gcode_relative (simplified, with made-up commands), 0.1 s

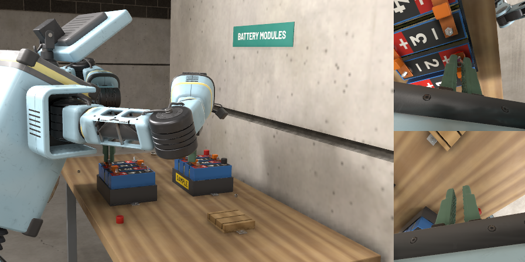R 370 -385 197, 0 0 -100, -73 -68 0, 13. L 317 -17 129, 0 0 -100, -68 73 0, 9. Base. Camera -467 -1329 495, 66 73 -17, 74 -67 3

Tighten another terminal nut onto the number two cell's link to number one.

T2 G91 G1 X0.0 Y0.0 Z0.0 A0.0 B0.0 C0.0 S0.5
